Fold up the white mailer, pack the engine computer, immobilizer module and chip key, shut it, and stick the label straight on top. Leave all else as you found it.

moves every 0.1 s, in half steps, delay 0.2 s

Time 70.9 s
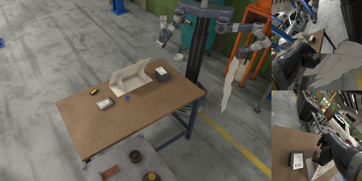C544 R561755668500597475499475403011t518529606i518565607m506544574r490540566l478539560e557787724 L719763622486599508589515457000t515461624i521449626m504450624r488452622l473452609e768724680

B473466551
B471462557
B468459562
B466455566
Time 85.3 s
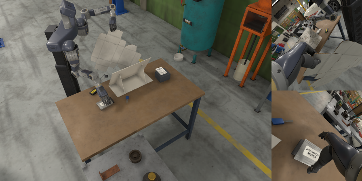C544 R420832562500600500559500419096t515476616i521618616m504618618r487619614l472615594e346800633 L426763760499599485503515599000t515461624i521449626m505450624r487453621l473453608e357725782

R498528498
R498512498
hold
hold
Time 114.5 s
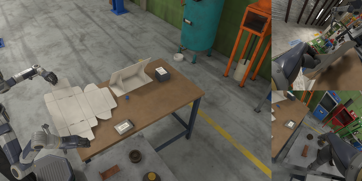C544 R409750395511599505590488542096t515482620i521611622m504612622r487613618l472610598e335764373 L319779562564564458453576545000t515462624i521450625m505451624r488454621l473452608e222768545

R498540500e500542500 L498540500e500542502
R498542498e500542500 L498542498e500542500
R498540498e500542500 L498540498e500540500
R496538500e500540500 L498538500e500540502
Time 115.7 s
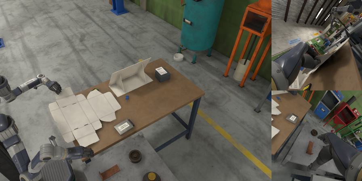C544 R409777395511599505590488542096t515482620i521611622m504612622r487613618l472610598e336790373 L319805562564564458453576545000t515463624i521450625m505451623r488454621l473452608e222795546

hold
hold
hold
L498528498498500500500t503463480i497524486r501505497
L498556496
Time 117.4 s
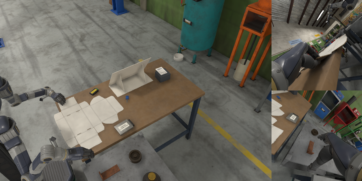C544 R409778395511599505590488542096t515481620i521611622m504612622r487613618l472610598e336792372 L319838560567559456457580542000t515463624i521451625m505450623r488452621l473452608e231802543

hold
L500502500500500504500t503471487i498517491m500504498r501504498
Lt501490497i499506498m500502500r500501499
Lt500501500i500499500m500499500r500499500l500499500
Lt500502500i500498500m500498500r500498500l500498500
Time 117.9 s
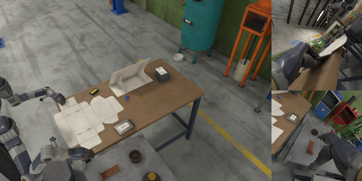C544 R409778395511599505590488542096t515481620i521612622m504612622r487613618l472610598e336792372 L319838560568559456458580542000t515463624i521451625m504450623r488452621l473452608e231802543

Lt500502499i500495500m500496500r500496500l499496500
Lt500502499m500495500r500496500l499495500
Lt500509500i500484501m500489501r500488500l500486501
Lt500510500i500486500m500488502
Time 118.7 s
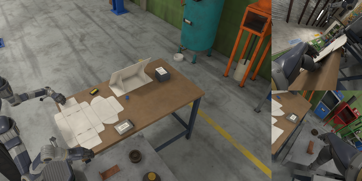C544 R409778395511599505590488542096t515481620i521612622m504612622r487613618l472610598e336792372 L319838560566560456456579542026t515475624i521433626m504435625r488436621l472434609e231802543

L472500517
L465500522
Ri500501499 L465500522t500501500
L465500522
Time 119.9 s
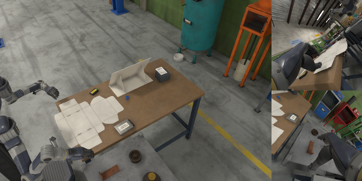C544 R409778395511599505590488542096t515482620i521609623m504612622r487613618l472610598e336792372 L304822570566560456456579542025t515474624i521434626m504434625r488433622l472431609e221797545

hold
hold
hold
hold
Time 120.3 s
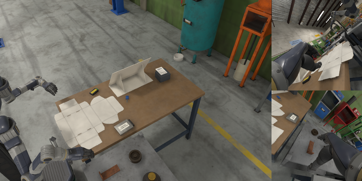C544 R409778395511599505590488542096t515482620i521610623m504612622r487613618l472610598e336792372 L304813570566560456456579542024t515473624i521434626m504434625r488433622l472431609e219796545

hold
L500500498
hold
hold
hold
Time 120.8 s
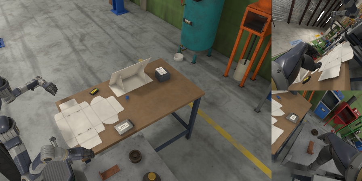C544 R409778395511599505590488542096t515482620i521610623m504612622r487613618l472610598e336792372 L305814570566560456456579542024t515473624i521434626m504434625r488433622l472431609e219796545

R480516530502486498500t500510504i500488503m500492504r500492504l500492506
R460532560502470498500t500513505i500485503m500489504r500489504l500490507
R453538573502464498500t500512503i501487501m500489502r500489502l500491506
R455536573502464498500t500509501i501493499m500489500r500488500l500493504
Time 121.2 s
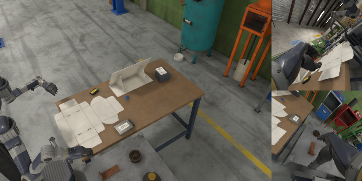C544 R405782401511599507585487551096t515489623i520598627m504606625r487606621l472603603e334795376 L305814570566560456456579542024t515473624i521434626m504434625r488433622l472431609e219796545

R455536573504464498500t500508500i500492499m500488500r500488500l500491504
R455538571504464498500t500511500i500489500m500488500r500487500l500491504e470530531
R455538569504464498500t500511500i500488500m500488500r500487500l500491502e470528531
R455536569504464498500t500510500i500488500m500488500r500488500l500489501e472526533
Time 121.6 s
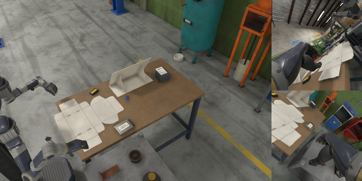C544 R395790418510599512568485572071t515502625i521586625m504590625r488590621l472592608e328803383 L305814570566560456456579542024t515473624i521434626m504434625r488433622l472431609e219796545

R455538571502464498500t500510500i500488500m500488500r500488500l500489500e473526537
R455538571502466498500t500510500i500488500m500488500r500488500l500493499e473524537
R455536571504466498500t500510500i500495500m500488500r500488500l500491499e474520535
R455536571504464498500t500510500i500495500m500495500r500495500l500489500e476518533
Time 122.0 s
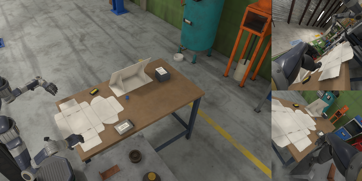C544 R386798434508598516546482587042t515515625i521570626m504575625r488574622l472579609e322808391 L305814570566560456456579542024t515473624i521434626m504434625r488433622l472431609e219796545

R455538571504464498500t500510500m500495500r500496500l500495500e478516532
R460534566502468498500t500504499i500495499m500498500l500496500e480512528
R475520539502480498500t501516495i500490497m500493498e488506517
R491506511t500505499i500498500m500499500
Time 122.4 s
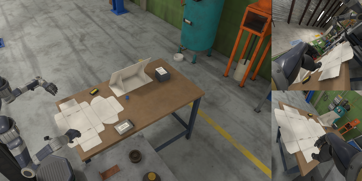C544 R376806450504598520522480596025t515526624i521565625m504567625r488567622l472570609e317811398 L305814570566560456456579542024t515473624i521434626m504434625r488433622l472431609e219796545

Rt501513497i500495499m500497499
Rt500496502i500504501m500501501
Rt499493502i500505501m500501501
hold
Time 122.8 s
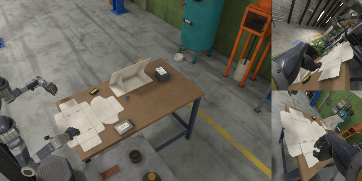C544 R375807451504598520519479596010t516537622i521559624m504564624r488566621l472568609e316812399 L305814570566560456456579542024t515473624i521434626m504434625r488433622l472431609e219796545

R500500498
Ri500501500
R500500496
hold
R498500498
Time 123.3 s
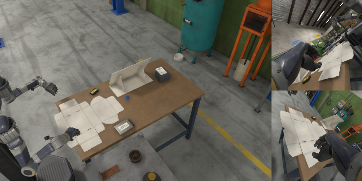C544 R376807451504598520519479596022t515528624i521565625m504565626r488566621l472568609e316812399 L305814570566560456456579542024t515473624i521434626m504434625r488433622l472431609e219796545

hold
L500498498
L505496495502502500500
L514490488504506500500e514506504
L525484481504510498500e524510503
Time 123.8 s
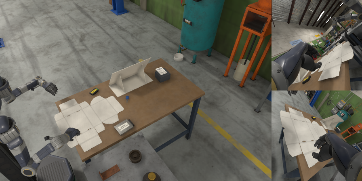C544 R376807451504598520519479596022t515528624i521565625m504565626r488566621l472568609e316812399 L305814570566560456456579542024t515473624i521434626m504434625r488433622l472431609e219796545

L533480474506512499500e530514502
L540476469510512501500e536518500
L543472463512514501500e543522497
L546470457514514502500e549524494
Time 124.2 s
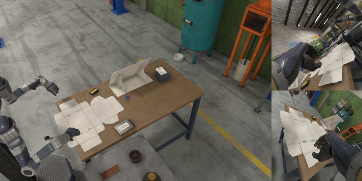C544 R376807451504598520519479596022t515528624i521565625m504565626r488566621l472568609e316812399 L311810565563562453460577549024t515473624i521434626m504434625r488433622l472431609e226799545

L546470455516512504500e554524488
L544470453515508506500e557526483
L542472453515504506500e557526475
L536474456515498508500e556526469
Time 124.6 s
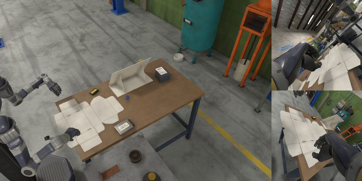C544 R376807451504598520519479596022t515528624i521565625m504565626r488566621l472568609e316812399 L321804557556569455463570561024t515473624i521434626m504434625r488433622l472431609e237804543

L529478459515494510500e555524462
L522484464513488512500e551524458
L516490470510482513500e544522453
L505494474508476517500e537518448
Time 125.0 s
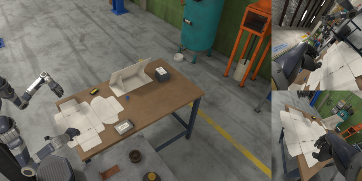C544 R376807451504598520519479596022t515528624i521565625m504565626r488566621l472568609e316812399 L328800548552577464457560567024t515473624i521434626m504434625r488433622l472431609e249809535

L496500481506472519500e529514447
L490506487504470521500e523512446
L481510492501468522500e514510449
L472514495501466524500e506508450
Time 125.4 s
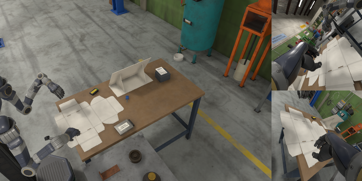C544 R376807451504598520519479596022t515528624i521565625m504565626r488566621l472568609e316812399 L329800544546586478437549560024t515473624i521434626m504434625r488433622l472431609e255813523

L468516498501466522500e502506454
L466516500499468522500e497504459
L464516502500470520500e494504467
L465514504500472518500e493502473
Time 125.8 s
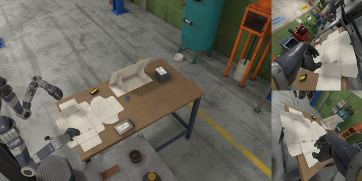C544 R376807451504598520519479596022t515528624i521565625m504565626r488566621l472568609e316812399 L323803543535593489417536542024t515473624i521434626m504434625r488433622l472431609e256814513

L468510502500476516500e492502479
L471508503500482514500e492500483
L478506501501486510500e494500487
L486502502501492506500
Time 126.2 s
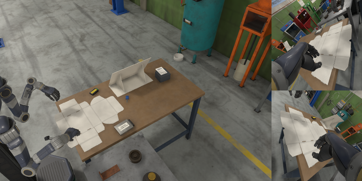C544 R376807451504598520519479596022t515528624i521565625m504565626r488566621l472568609e316812399 L315806544524597495406524524024t515473624i521434626m504434625r488433622l472431609e254815508

L494500501500496502500
L498500500
hold
hold
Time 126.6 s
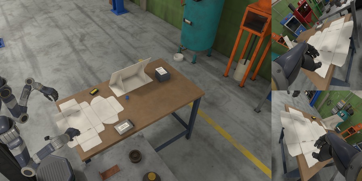C544 R376807451504598520519479596022t515528624i521565625m504565626r488566621l472568609e316812399 L313807545520598496404521518024t515473624i521434626m504434625r488433622l472431609e253815507

hold
Lt500502501i500496501m500502499
Lt500512502i499485502m500512491r500507496l501502499
Lt499525501i496472501m501519474r501523480l504517492
Lt500533498i495469497m501517462r502525463l506527477
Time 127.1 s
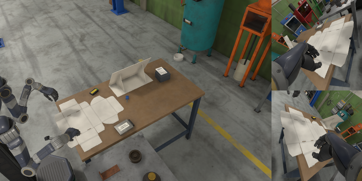C544 R376807451504598520519479596022t515528624i521565625m504565626r488566621l472568609e316812399 L313807545520598496404521519029t515477626i521428627m504438622r488435621l473432609e253815507

Lt500527497i496477496m502509464r504517457l505524462
Lm501503477r501505470l503511462
Li499496499m500501490
Lr500500495
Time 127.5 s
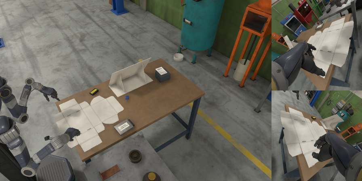C544 R376807451504598520519479596022t515528624i521565625m504565626r488566621l472568609e316812399 L313807545520598496404521519070t515511623i516395624m506456578r490461573l479462570e253815507

Lm500500499r500499496l500500497
Rt500498501i499504501m500499499
Rt500488502i499515503m500489490r500494497l501497499
Rt500474501i497528501m501481474r501481482l504484492
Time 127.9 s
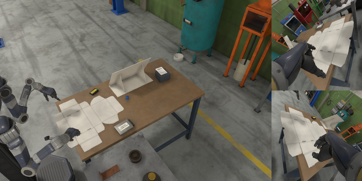C544 R376807451504598520519479596023t515528625i521566626m504565625r488566621l472568609e316812399 L313807545520598496404521519072t515512623i515394624m506456575r490460567l478461560e253815507

Rt500466498i495533497m502480462r502474461l507474477
Rt501472497i496524496m501493465r502483455l506477461
Rm501499481r501495467l503489464
Ri499503499m501499492r501500488l500498477
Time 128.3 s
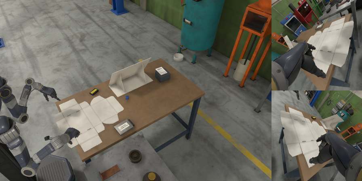C544 R376807451504598520519479596064t515493624i516602625m506543585r490539582l479541584e316812399 L313807545520598496404521519072t515512623i515394624m506456574r490460567l478461560e253815507

Rm500499495r500500498
Rt500505501i500498500m500500496r500501497l500500496 L498500500t500496501i500501500
R498502530t500514501i500490501 L510524499500492500500t500485502i500509502
R499508570t500515499i500487501 L528560499500480500500t500484499i500512501
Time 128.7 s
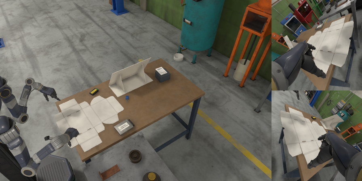C544 R376807451504598520519479596070t515489623i515604624m506543575r490539568l479539561e316812399 L313807545520598496404521519070t515511623i515395624m506456574r490460567l478461560e253815507

R499512593t500512495i500485494 L534584498502476500500t500488496i500515496
R500512599t500510489i500486487 L528592499502480500500t500491491i500512492
R500512599t500511485i500488484 L516592500502488498500t501489484i501513483
R498514598t501512487i501490489 L506588499t501490487i501511487
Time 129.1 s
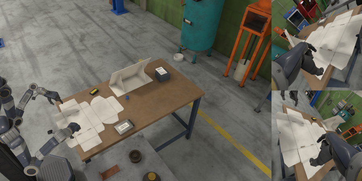C544 R376810469503598520519480596041t516508619i515583618m506544574r490540566l479539560e321811400 L320823545520598499402520504042t515493620i515414621m506456574r490460567l478461560e242813496

R500514599t501513493i501490495 L500576498t501489491i501510492
R500512601i501491499 L498562500t501490497i501510498
R496518596t501509500i501495500e550484522 L498548500t500495499i500505500
R491528592i501495500e539486525 L498536500t501493500i501505500
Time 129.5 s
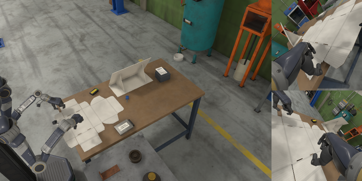C544 R377813491503598520519480596019t517523607i517570608m506544574r490540566l479539560e332808404 L321840545521598500402521503021t517478607i517428608m506456574r490460567l478461560e237811491

R484548579t500498499i501496499m500500499l500501499 L498522500t500501500i501503499r500499499
R476568562t499495499i500499500m500500499l500501500 Lt499505500i500501500
R475582541t500501499i500499500m500500501 L498500498t500499500i500502500
R481588526t500503500m500500501
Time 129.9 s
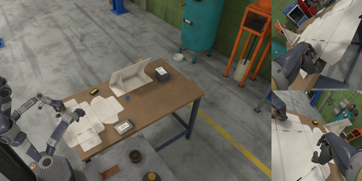C544 R374823508503598520519480596015t517525606i518566607m506544574r490540566l479539559e336807409 L321845545521598500402521503017t517476606i518433607m506456574r490460566l478461560e236811490

R488582513t501504500
R494568503t500506498i501492497m500500498r500500499l501500499 Lt500498499i500503499
R498554498t500499500i500501500m500500499l501500500 Lt501490496i502511495m500500497r500500498l501499498
R498542498t500499501i499502501m500500501r500500501 Lt500499500i500501500m500501500r500500501l501500500
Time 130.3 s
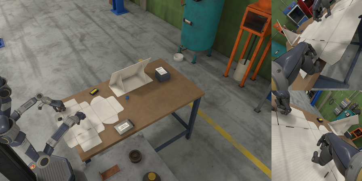C544 R371841512504598520519479596009t517529606i518563607m506543574r490540566l479540559e329810410 L320845545521598500402521503012t517473606i518435607m506456574r490459566l478461560e236811490

R498524498m500500501r500500501 Li499496502m500500501r500500501
Ll500500501
hold
hold
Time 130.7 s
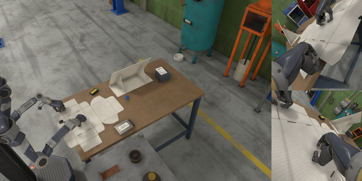C544 R371845512504598520519479596010t517529606i517565608m506543574r490540566l479540559e327811410 L320845545521598500402521503011t517471606i517435608m506457574r490459566l479461560e236811490

R498516500t500498501 L500504500
R498520500 L500506500
L500504498
Rt501498502 L503504494
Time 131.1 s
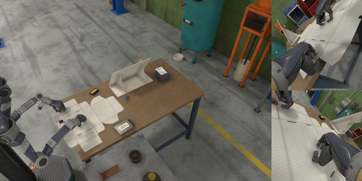C544 R371845512504598520519480596010t517529605i517565608m506543574r490540566l479540559e328811410 L320846545521598500402521503011t517472606i517434608m506456574r490459566l479461560e236811490

L510502485
Rt501497502 L515500476t501501501
L512496481
Rt501497503 L507490491498500500500
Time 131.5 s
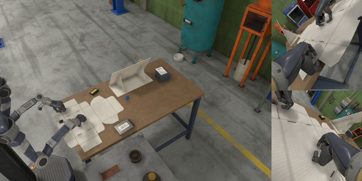C544 R371845512504598519519480596010t517529605i517565608m506543574r490540566l479540559e328811410 L322846542521598501402521502011t516472606i517434608m506456574r490459566l479461560e235811490

R498520498 L505484493t504499500
L505480491t505499500
L510472487t506498499
L512462481
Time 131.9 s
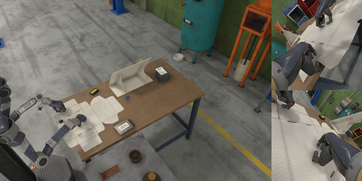C544 R371845512505598520519480596011t517529606i517565608m506543574r490540566l479540559e328811410 L322843542521598500402521502013t515473608i517434608m506456574r490459566l479461560e235811490

Rt501497503 L515456480t500499499
Rt501496503 L520454472
L526458465t498500500
L529464457
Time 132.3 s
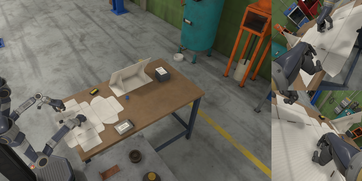C544 R371845512505598520519480596010t517529606i517565608m506543574r490540566l479540559e328811410 L325834536521598500402521502011t519471606i517434608m506456574r490459566l479461560e235811491

L532476454
Rt501495504 L534490450
L536508450
L534524452
